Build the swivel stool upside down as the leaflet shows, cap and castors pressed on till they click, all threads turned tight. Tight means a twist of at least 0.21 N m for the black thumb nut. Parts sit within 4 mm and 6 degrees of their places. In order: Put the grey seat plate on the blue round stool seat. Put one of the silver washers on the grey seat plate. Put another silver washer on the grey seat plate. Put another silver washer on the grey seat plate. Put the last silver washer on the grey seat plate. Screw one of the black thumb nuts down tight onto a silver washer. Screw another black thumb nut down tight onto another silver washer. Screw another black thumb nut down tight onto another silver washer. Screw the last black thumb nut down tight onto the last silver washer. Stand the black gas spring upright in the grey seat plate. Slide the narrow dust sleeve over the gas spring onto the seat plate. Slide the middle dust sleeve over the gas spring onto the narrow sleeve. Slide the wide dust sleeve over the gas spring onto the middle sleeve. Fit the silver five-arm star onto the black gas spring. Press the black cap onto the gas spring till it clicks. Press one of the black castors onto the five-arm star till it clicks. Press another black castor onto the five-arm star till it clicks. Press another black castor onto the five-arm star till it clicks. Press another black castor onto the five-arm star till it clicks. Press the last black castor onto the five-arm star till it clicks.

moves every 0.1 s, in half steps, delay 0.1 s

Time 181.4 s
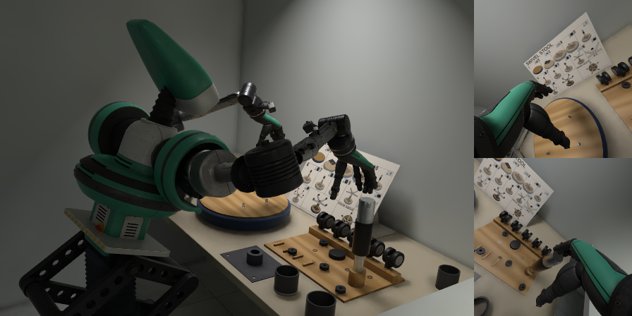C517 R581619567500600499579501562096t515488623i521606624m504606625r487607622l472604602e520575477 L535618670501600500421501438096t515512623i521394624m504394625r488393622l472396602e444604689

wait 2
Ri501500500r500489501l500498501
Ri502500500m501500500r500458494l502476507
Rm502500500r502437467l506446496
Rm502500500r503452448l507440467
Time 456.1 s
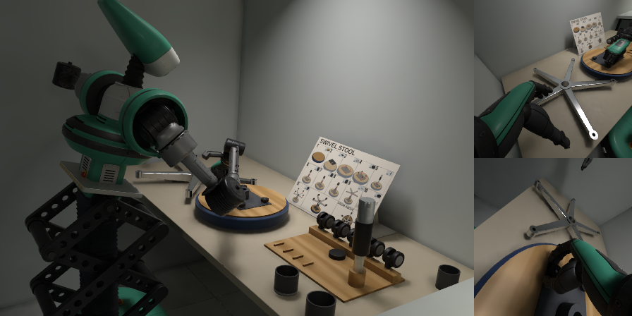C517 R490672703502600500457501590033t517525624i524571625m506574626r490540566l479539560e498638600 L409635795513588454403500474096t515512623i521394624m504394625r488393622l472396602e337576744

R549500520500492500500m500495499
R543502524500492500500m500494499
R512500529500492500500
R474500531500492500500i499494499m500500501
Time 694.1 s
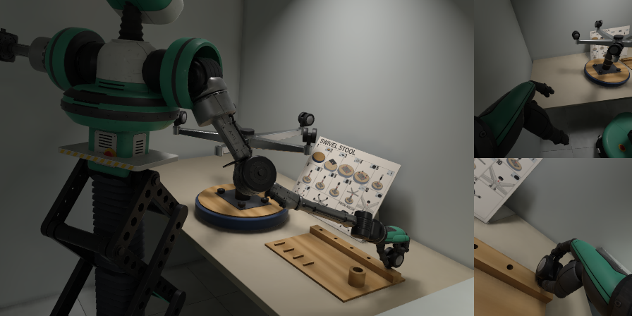C517 R624676588531593519579464550046t514515624i524575625m508577625r491540559l479540553e516606556 L355598739533588466428500430093t515507624i524399625m506399625r490460566l479461559e314542659

R502468504500498498500
R498458506t507552478r500501499l500501499
R491454510500490500500
R481452519500478500500
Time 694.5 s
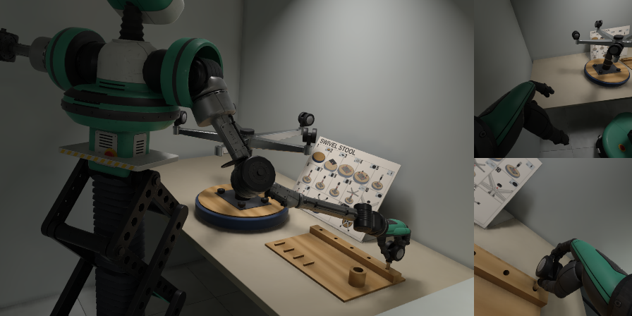C517 R624670588531593519578463551043t514517624i524574625m508576625r490541557l478541552e515605552 L355598739533588466428500430093t515507624i524399625m506399625r490460566l479461559e314542659

R471446529502466500500m497474490r500502499e496486468
R462434540502454500500t504545479i500489496m497469487
R458428544500448500500
R458432540500444500500
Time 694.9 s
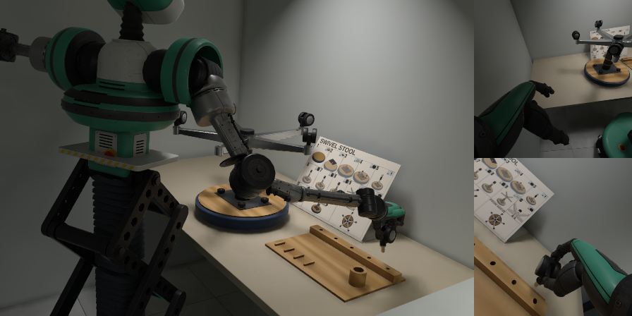C517 R617658595525593527562463570035t517521624i522565624m507578625r490543556l478541551e514603545 L355598739533588466428500430093t515507624i524399625m506399625r490460566l479461559e314542659

R458436536500444500500
R456436536502444500500
R448430539502444502500
R438422543502444502500t502545480
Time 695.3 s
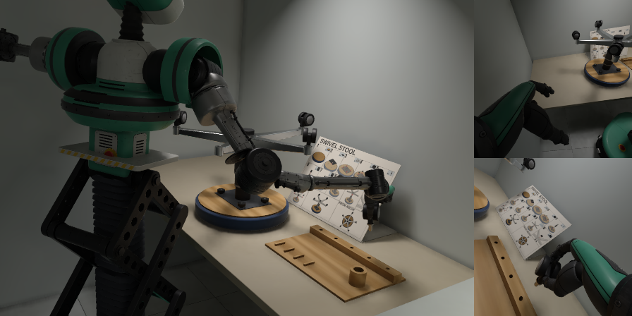C517 R607645603513593535530463588035t517522624i522565624m507578625r490543556l478541551e518598542 L355598739533588466428500430093t515507624i524399625m506399625r490460566l479461559e314542659

R426416544500444500500
R418414544500444500500e519472485
R414412544500446502500e519472487
R410414543500450502500e518476491
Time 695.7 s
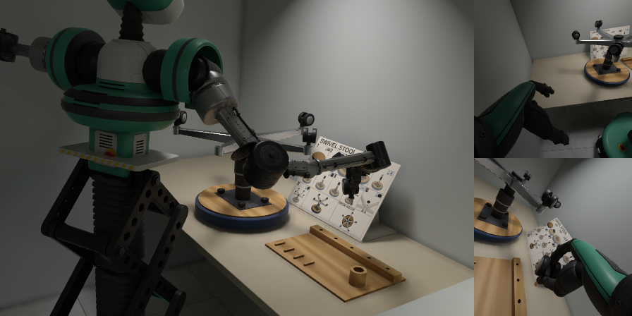C517 R591627612499593537494463593035t517521624i522565623m508578625r490543556l478541551e521593539 L355598739533588465428500430093t515507624i524399625m506399625r490460566l479461559e314542659

R410414541502450502500e520476499
R412416539502446502500
R412418539500444502500t501545480i500489497
R410420539500444502500
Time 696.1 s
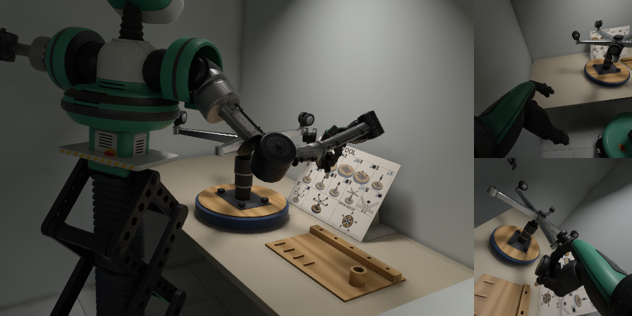C517 R573610620485593534461463584035t517521624i522565624m508578625r490543556l478541551e525588538 L355598739533588466428500430093t515507624i524399625m506399625r490460566l479461559e314542659

R406422539500444502500
R404428537500444502500e539464520
R402438533500446502500e537462522
R401448529500446502500e535464526
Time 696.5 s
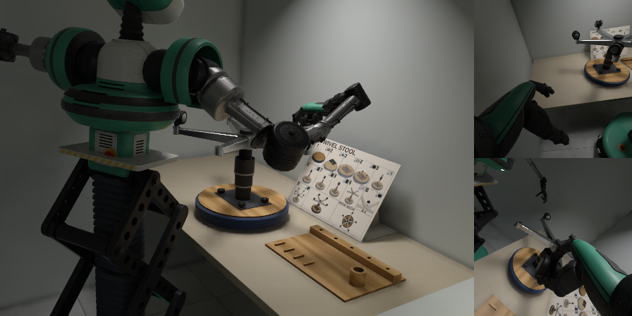C517 R553594628473593525431463563035t516522624i522565624m508578625r490543556l478541551e533582542 L355598739533588465428500430093t515507624i524399625m506399625r490460566l479461559e314542659

R395458525502444502500e533464528
R387470524502444504500
R379482520500446504500i501490497m497468486
R375494516500446502500
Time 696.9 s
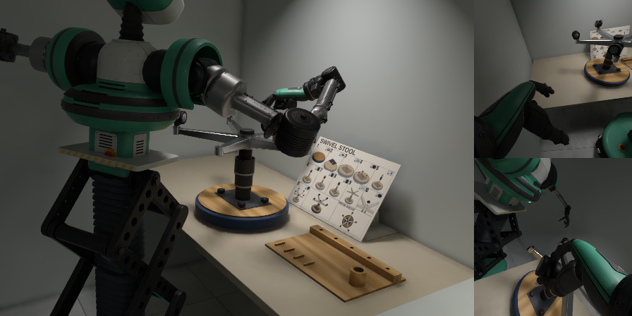C517 R530587633465593512412463531035t516522624i522565624m507578626r490543556l478541551e540574548 L355598739533588466428500430093t515507624i524399625m506399625r490460566l479461559e314542659

R372508513502448502500
R372516509502452504500
R376518508502456504500
R388516508502460502500t500544480i501491497m501469487
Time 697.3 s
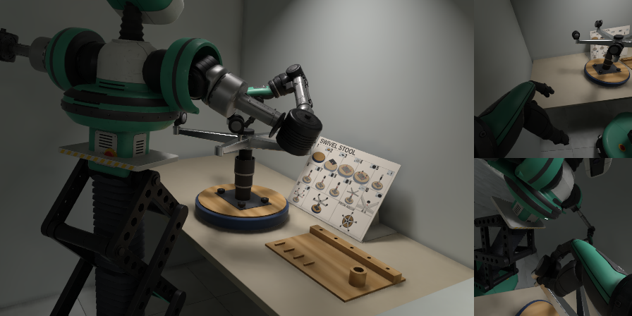C517 R503589634462593498407462497035t516522624i522565624m504578625r490543556l478541551e543576559 L355598739533588466428500430093t515507624i524399625m506399625r490460566l479461559e314542659

R414516506500470502500
R446520503500482502500
R474516501502490502500
hold
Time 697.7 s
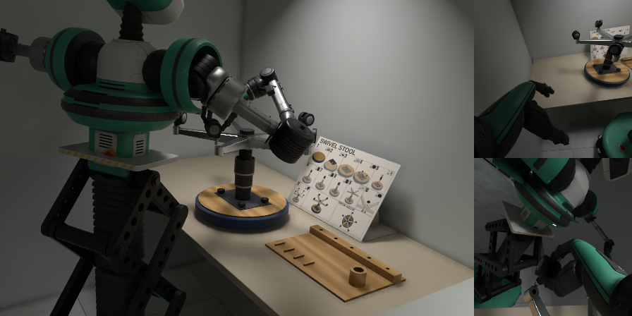C517 R487593635463592491410462479035t516522624i522565624m504578625r490543556l478541551e540586571 L355598739533588465428500430093t515507624i524399625m506399625r490460566l479461559e314542659

hold
hold
hold
Rt499544480i501491498
R500500500
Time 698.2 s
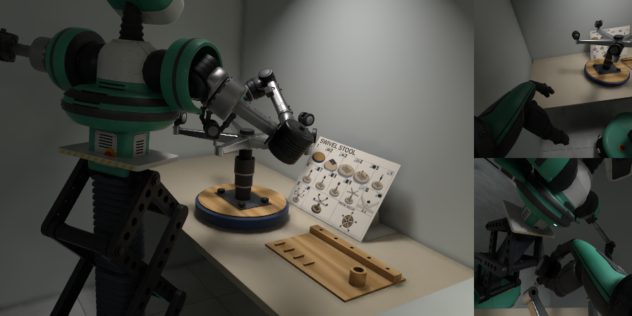C517 R486593635463592492410462478035t515522624i522565624m504578625r490543556l478541551e540586572 L355598739533588466428500430093t515507624i524399625m506399625r490460566l479461559e314542659

hold
hold
hold
R502498504496500496500
R502496508494500492500
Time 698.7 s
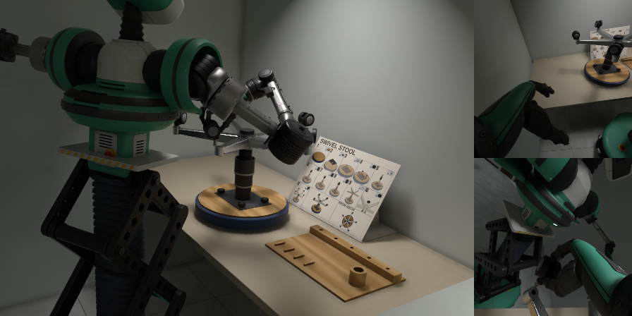C517 R486593635463592492410462478035t514522624i522565624m504578625r490543556l478541551e540586572 L355598739533588466428500430093t515507624i524399625m506399625r490460566l479461559e314542659

R505496512491500488500
R505498512491500486500t499544480i501492498m501468486
R505500510493500488500e507490520
R504504506496500494500e508486508
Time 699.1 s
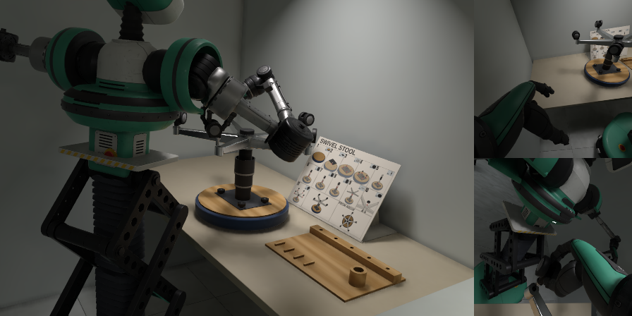C517 R488593637470594486408467480035t514522623i522564624m505579625r490543556l478541551e540586577 L355598739533588466428500430093t515507624i524399625m506399625r490460566l479461559e314542659

R502504502
hold
Rt504543481i501494498m498466485
hold
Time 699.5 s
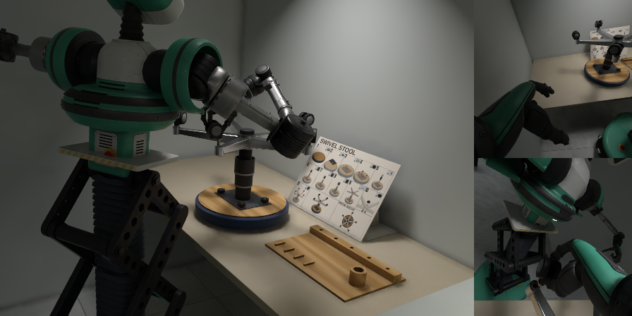C517 R488594638472595484407469480035t510522623i522564624m507580625r490543556l478541551e541584578 L355598739533588466428500430093t515507624i524399625m506399625r490460566l479461559e314542659

R500500500
hold
R500502500
R500506500t505543481i501493498
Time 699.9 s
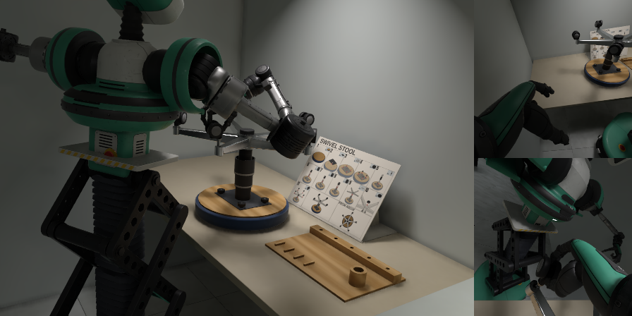C517 R488594638472595484407469480035t511522623i522564624m506580625r490543556l478541551e541584578 L355598739533588466428500430093t515507624i524399625m506399625r490460566l479461559e314542659

R500508500
R500510500
R500510500
R500508500
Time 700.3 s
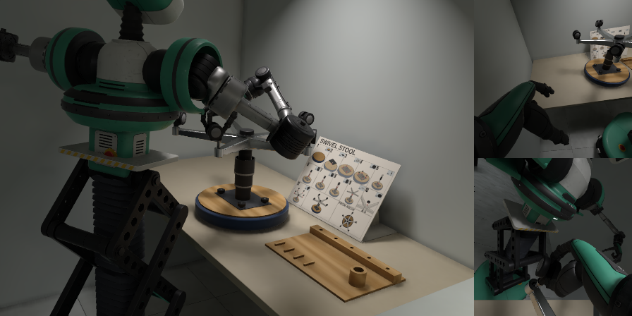C517 R488596638472595484407469480035t513522623i522565624m505579625r490543556l478541551e541585577 L355598739533588466428500430093t515507624i524399625m506399625r490460566l479461559e314542659

R500508500
R500512500
R502512500
R502496500
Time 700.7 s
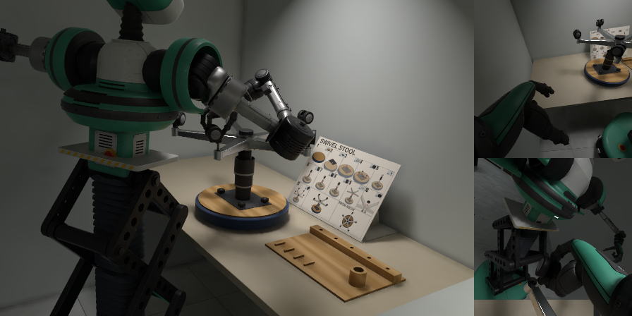C517 R488597638472595484407469480035t513522623i522565624m505579625r490543556l478541551e540585577 L355598739533588466428500430093t515507624i524399625m506399625r490460566l479461559e314542659

hold
hold
hold
hold
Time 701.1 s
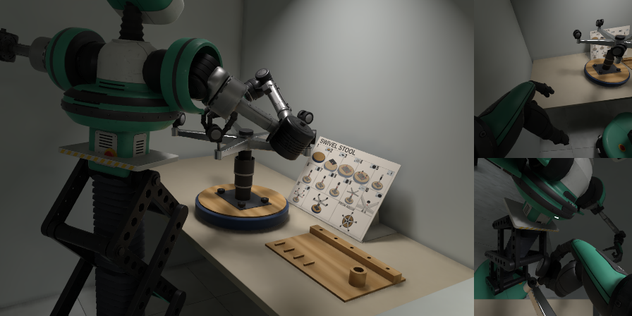C517 R488597638472595484407470480035t514522623i522565624m505579625r490543556l478541551e541585577 L355598739533588465428500430093t515507624i524399625m506399625r490460566l479461559e314542659

hold
hold
hold
R498486500
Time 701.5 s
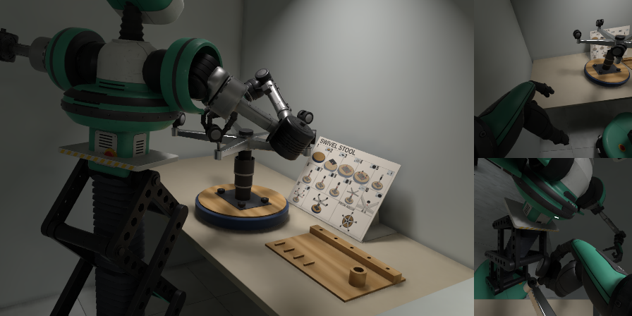C517 R488597638472595484407470480035t514522623i522565624m505579625r490543556l478541551e541585577 L355598739533588466428500430093t515507624i524399625m506399625r490460566l479461559e314542659

R498472500
R496466500
R494470500
R496482500
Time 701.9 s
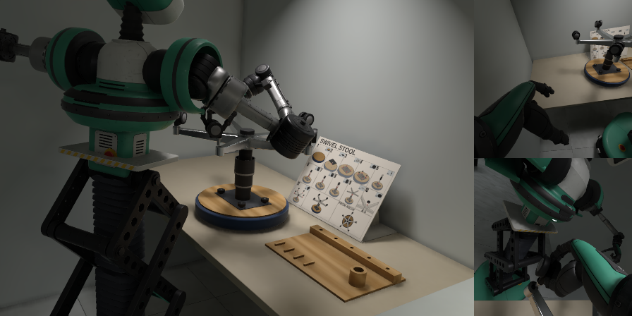C517 R488592638472595485407470480035t514522623i522565624m505579625r490543556l478541551e541584579 L355598739533588466428500430093t515507624i524399625m506399625r490460566l479461559e314542659

hold
hold
hold
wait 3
R506506498498502498500
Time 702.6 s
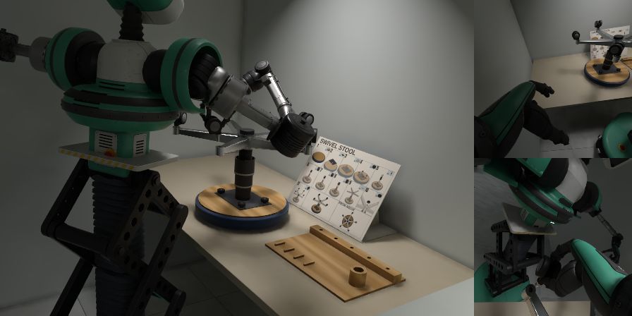C517 R487590638472595484407469480035t514522623i522565624m505579625r490543556l478541551e541584580 L355598739533588466428500430093t515507624i524399625m506399625r490460566l479461559e314542659

R510512497
R510514497498500500500
R506512498
R504508500
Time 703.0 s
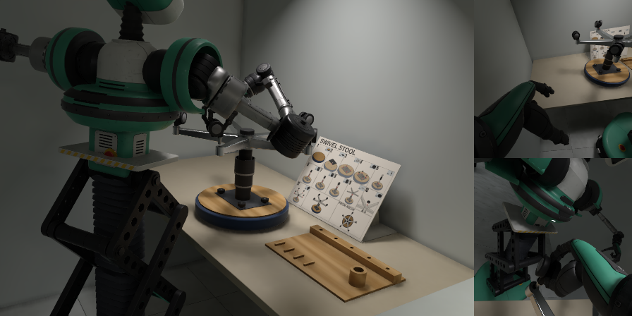C517 R489593637472595483407469481035t514522623i522565624m505579625r490543556l478541551e541584578 L355598739533588466428500430093t515507624i524399625m506399625r490460566l479461559e314542659

hold
R500500500
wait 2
R500500498m500466484
R500502498
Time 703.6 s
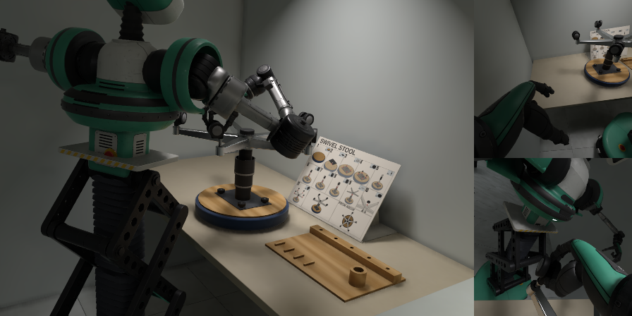C517 R489594637473595483407470481035t514522623i522565624m505579625r490543556l478541551e541584578 L355598739533588466428500430093t515507624i524399625m506399625r490460566l479461559e314542659

hold
R500502500
R500506500
R500508500
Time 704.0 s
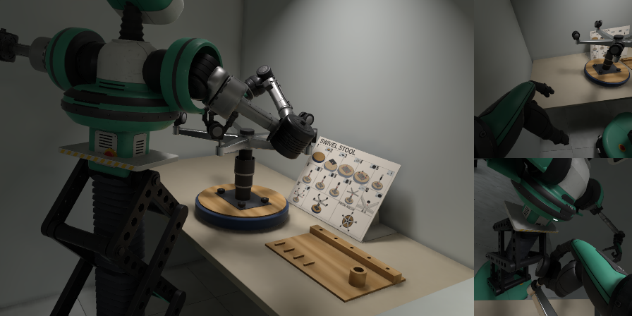C517 R489594637473595483407470481035t513522623i523564624m507579625r490543556l478541551e541584577 L355598739533588466428500430093t515507624i524399625m506399625r490460566l479461559e314542659

R500508500
R500508500
R500510500
R500510500
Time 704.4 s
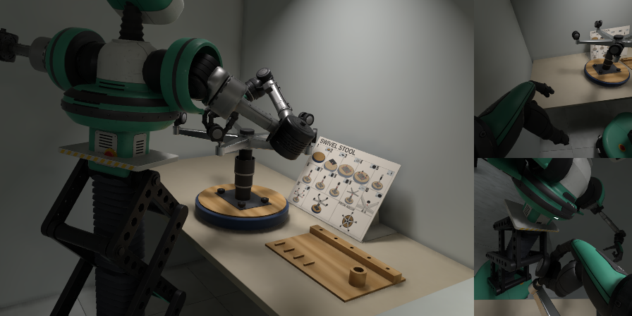C517 R489596637473595483407470481035t513522623i523564624m507579625r490543556l478541551e541585577 L355598739533588466428500430093t515507624i524399625m506399625r490460566l479461559e314542659

R500508500
R500508500
R500508500t504544481i500494499
R500508500
